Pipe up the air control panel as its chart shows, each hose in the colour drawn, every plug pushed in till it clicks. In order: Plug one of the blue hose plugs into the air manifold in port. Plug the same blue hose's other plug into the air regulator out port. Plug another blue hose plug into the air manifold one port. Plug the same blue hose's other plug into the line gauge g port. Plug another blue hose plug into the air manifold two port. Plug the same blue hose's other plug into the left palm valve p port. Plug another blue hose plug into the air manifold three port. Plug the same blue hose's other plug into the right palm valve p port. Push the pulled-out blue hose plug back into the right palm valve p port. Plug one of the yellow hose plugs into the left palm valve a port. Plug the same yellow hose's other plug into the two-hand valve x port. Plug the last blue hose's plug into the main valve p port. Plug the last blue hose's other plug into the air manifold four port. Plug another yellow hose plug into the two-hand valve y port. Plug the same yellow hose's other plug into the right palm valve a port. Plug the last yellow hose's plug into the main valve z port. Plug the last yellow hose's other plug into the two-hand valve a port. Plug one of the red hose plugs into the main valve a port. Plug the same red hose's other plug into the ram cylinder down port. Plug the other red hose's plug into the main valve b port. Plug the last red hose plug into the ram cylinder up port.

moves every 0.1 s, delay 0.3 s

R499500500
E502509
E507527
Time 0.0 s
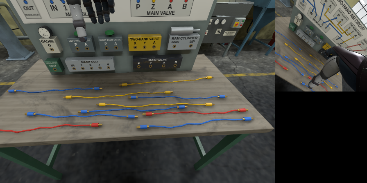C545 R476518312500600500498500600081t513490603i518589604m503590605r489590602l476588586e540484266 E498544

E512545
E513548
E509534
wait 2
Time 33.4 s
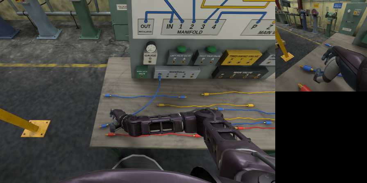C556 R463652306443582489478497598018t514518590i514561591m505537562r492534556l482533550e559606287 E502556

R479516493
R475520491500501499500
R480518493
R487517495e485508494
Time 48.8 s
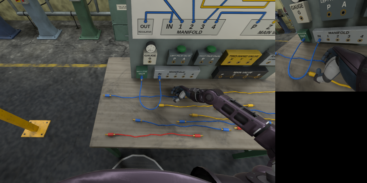C556 R544642336429570492505516599017t514518591i514560592m505536562r492534555l482533550e600591257 E502556

R494507499504499496500
hold
hold
hold
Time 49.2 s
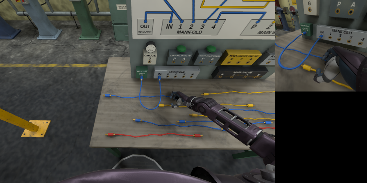C556 R543652334442582502501498600017t514518591i514560592m505536562r492534555l482533550e598595254 E502556

R488508499500502500500
R477516498500503500500
R474519498500503500500
R479518499500503500500
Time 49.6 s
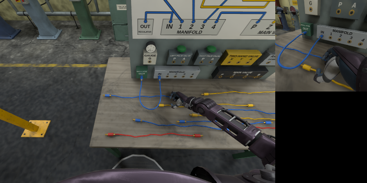C556 R543652334443582503501497600017t514518591i514560592m505536562r492534555l482533550e598596253 E502556

R486517499
R492515499
R496509500
hold
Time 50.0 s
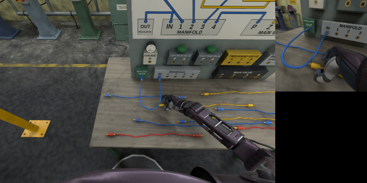C556 R534660333443582505505497600017t514518591i514560592m505536562r492534555l482533550e591605252 E502556

hold
Rt501505500i501495500
hold
Ri500495500
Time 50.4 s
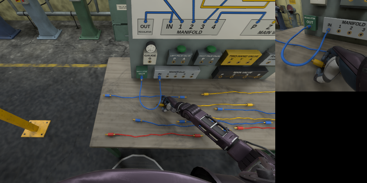C556 R533663334443582506505497600017t514518591i514560592m505536562r492534555l482533550e588607252 E502556

Rt500502500i500495500
Ri500495500
Rt500502500i501495500
Rt500503500i501495500
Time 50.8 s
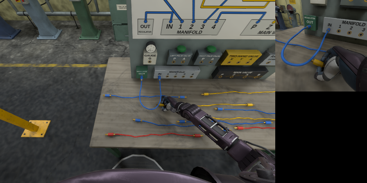C556 R533663334443582505505497600010t515523591i515555592m505536562r492534555l482533550e588607252 E502556

Rt500502500i500499500
Rt501509496i502490495m500500499r500500499l500500499
Rt502519489i504482487m500500497r500500498l500500498
Rt503525484i505477481r500500498l501500498
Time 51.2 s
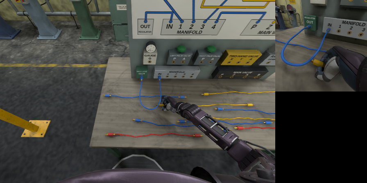C556 R533663333443582505505497600006t514525591i515550593m505536562r492534555l482533550e588607252 E502556

Rm500500497r500500498l501500498
Ri505478483m500500497r500500498l501500498
Rr500500498l500500498
Ri505477483m500500497r500500498l500500498
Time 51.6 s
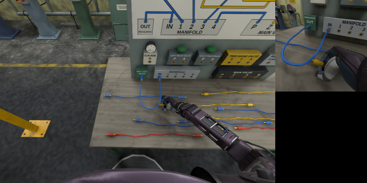C556 R533663333443582505505497600003t514527590i516548591m506536560r492534553l483533548e588607252 E502556

hold
R499497499t504524484i506476482m500500498r500500498l500500498
R498484499m500500498r500500498
R495471500
R481470500i506476481m500501498r500501498l500501499
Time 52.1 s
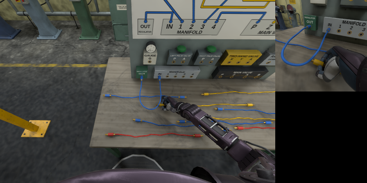C556 R533663333443582505505497600003t514527590i515549592m506537556r492534551l483533546e588607252 E502556

R466478499500499500500
R453488498
R448493499
R446498498500499500500r499501499l500501499
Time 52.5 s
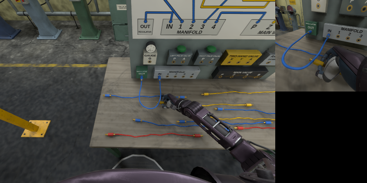C556 R530654333443582506505497600003t514528590i515549592m506537553r492534549l482533544e589607251 E502556

R446501498e462520509
R447505498e461518509
R451509498
R458514498
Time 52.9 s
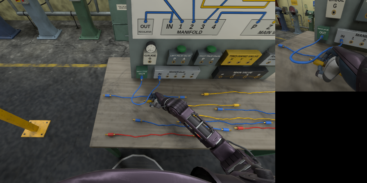C556 R511651333443582505504497600003t514528590i515549592m506538553r492535548l482534543e576616254 E502556

R465519498
R477522499500499499500
R487521500
R495513500
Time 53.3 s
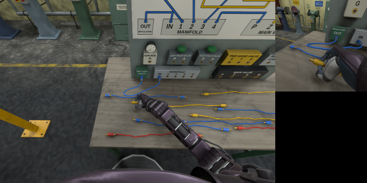C556 R492654332442582504504497600003t514528590i515549592m506538553r491536547l482535543e561622256 E502556

hold
hold
R499500500
hold
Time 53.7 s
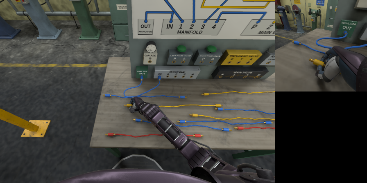C556 R486662332443582504503497600003t514528590i515549592m506538553r491536547l482535543e555624256 E502556

Rt503522486i505478484m500500501l500500501
Rt502512495i502490493m500499504r500500501
Rt500497500i499505499m500498507r500498506l501499504
Rt500491500i499511499m500500505r500499505l501498506
Rt500490500i499511500m500500505r500499503
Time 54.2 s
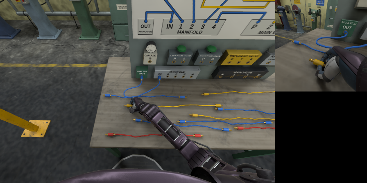C556 R486662332443582504503497600003t514528590i515549592m506538553r491536547l482535543e555624256 E502556

Ri499510500m500501504r500500502
Rt500498500i499506500r500500503
Rr500500503l500500501
R499493499r500500504
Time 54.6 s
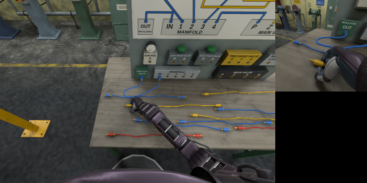C556 R486662332443582504503497600015t514520590i514558591m506536560r491534552l482533548e555624256 E502556

R500479498i500499500
R503468491500501500500r500500501
R509465480500503500500i500498500r500500499
R516469470500504500500i500498500
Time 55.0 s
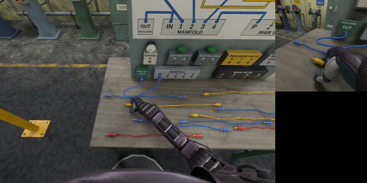C556 R486661332443582504503497600020t514518590i513564591m506537562r491534556l482533550e555624256 E502556

R523475465500504500500i500498500
R529482465500505500500i500498500e529494468
R533488467500505500500
R535496472500505500500
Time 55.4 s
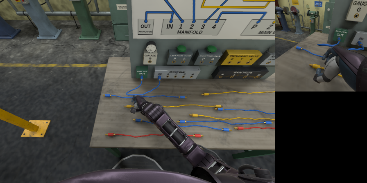C556 R490649325443582506507497600019t514518590i514562591m506537563r491534556l482533550e559624250 E502556

R538507478500505500500
R529517486499504500500
R510525493499503500500
R495523499500503500500
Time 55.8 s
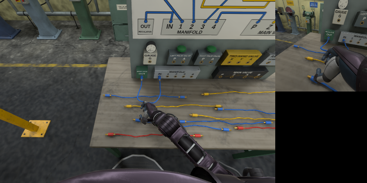C556 R502643313443582510514497599018t514518590i514560591m506537563r491534556l482533550e571621237 E502556

R493514500
R497504500
hold
hold
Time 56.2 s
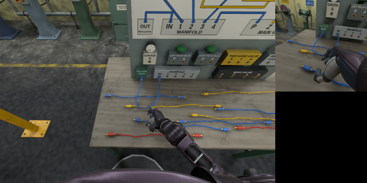C556 R509651309444582513518497598018t514518590i514560591m506537563r491534556l482533550e573620229 E502556

R488508502500501499500
R478516503500502499500
R475519503500502500500
R480518502500502500500
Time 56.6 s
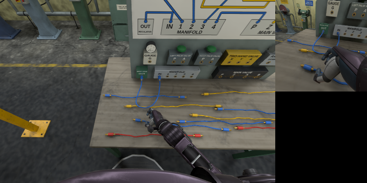C556 R508652309444582513519497598018t514518590i514560591m506537563r491534556l482533550e572620228 E502556

R488517502
R493515501
R497509500
hold
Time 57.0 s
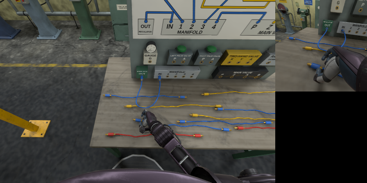C556 R500659310444582515522497598018t514518590i514560591m506537563r491534556l482533550e562624228 E502556

R499501500
Rt500504500i500495500
hold
Ri500495500
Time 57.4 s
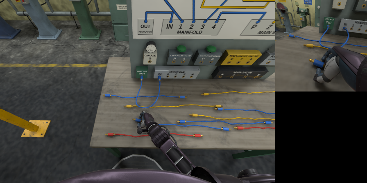C556 R499663310445582515522497597018t514518590i514560591m506537562r491534556l482533550e560625228 E502556

Rt501503500i501495500
Ri501495500
Rt500502500i500495500
Rt500503500i500495500
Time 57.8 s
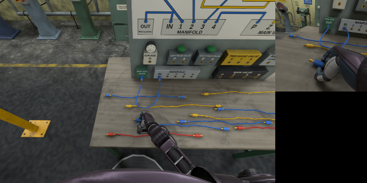C556 R499663310445582515522497597012t514522590i514556591m506537562r491534556l482533550e560625228 E502556

Rt500498500i501495500
Rt500504498i501495498
Rt502515493i503487492m500500498r500500498l500501498
Rt503525486i504481484m500500497l501500498
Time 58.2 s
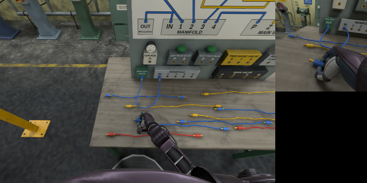C556 R499663310445582515522497597007t515524591i515550592m506537562r491534556l482533550e560625228 E502556

Rt503526485i505479483r500500498l501500498
Rm500500497r500500498l501500498
Rr500500498
Rt504525484i505478484m500500497r500500498l500500498
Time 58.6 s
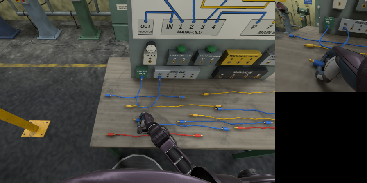C556 R499663310445582515522497597004t515526590i515548591m506537561r491534554l482533548e560625228 E502556

Rr500500498l500500498
hold
Ri505477482m500500498r500500498l500501498
R499498501
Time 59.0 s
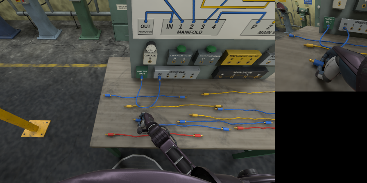C556 R499663310445582515522497597003t514527590i516548591m506537557r492534552l482533546e560625228 E502556

R498484501498499502500
R497468501497497504500t504525483m500500498r500501498l500501499e514497514
R491461501494495506500e516496522
R484461502491493509500
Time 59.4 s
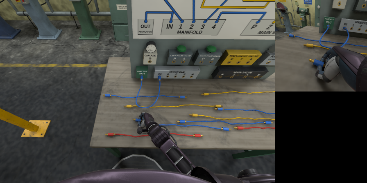C556 R499663310445582515522497597003t514527590i516548591m506537555r492534550l482534544e560625228 E502556

R478461502489491511500
R476462502488489512500i505477482m500501499r500501499
R476463502488489513500
R475463502488489513500
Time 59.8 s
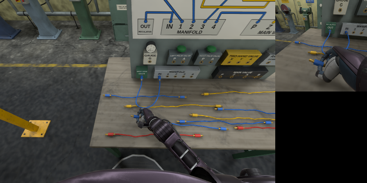C556 R495649310438578506517506598003t514527590i516548591m506537553r492535548l482535543e564624235 E502556

R474462502488489513500
R474462502488489513500e495492540
R475462502488489513500e502486543
R475463502488489513500e503482544
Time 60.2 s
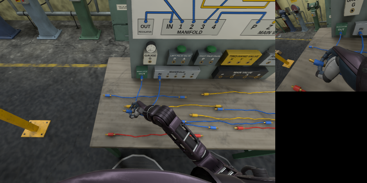C556 R486634310426565484500523597003t514527590i516548591m506538552r492536548l482535543e564623249 E502556

R476463502488490513500e496485538
R475463502487490513500e491486535
R475463501487490513500e489485533
R475463502488490513500e485487528
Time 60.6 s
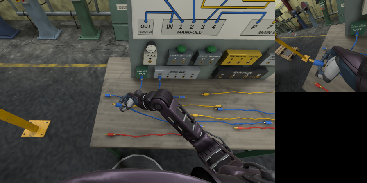C556 R476618310420547463480537591003t514527590i516548591m506538552r492536548l482535543e563618265 E502556

R476462502488490513500
R477462501488490513500
R477461500488490513500e481487523
R478461500489490513500e486482526
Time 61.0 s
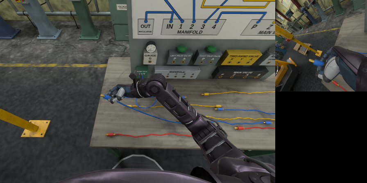C556 R466603310420525446461547579003t514527590i516548591m506538552r492536548l482535543e559613278 E502556

R479461501489490513500e488479526
R480461501488490513500e485480523
R480461501488490513500e478484518
R479460500488490513500
